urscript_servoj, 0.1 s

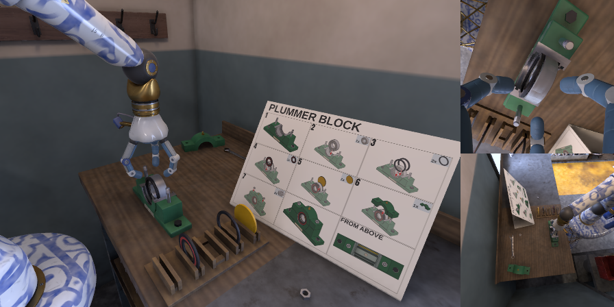R joints -2 8 -1 119 0 54 18, 422 3 967, -1 0 -100, 95 -31 -1, 60, tips 0 -38 140, 33 19 140, -33 19 140. Torso joints 497. Base. Camera 51 -475 1292, 75 50 -43, 56 -83 1
servoj([-0.0312, 0.1442, -0.0243, 2.0741, 0.0050, 0.9346, 0.3188])
rq_move(148)
set_thumb([0.000, -0.038, 0.140])
set_index([0.033, 0.019, 0.140])
set_middle([-0.033, 0.019, 0.140])
set_torso([0.497])
set_base([0.000, 0.000, 0.0000])

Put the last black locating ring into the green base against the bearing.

servoj([-0.0296, 0.1522, -0.0260, 2.0572, -0.0024, 0.9373, 0.3114])
rq_move(144)
set_thumb([0.000, -0.039, 0.141])
set_index([0.034, 0.019, 0.140])
set_middle([-0.034, 0.019, 0.140])
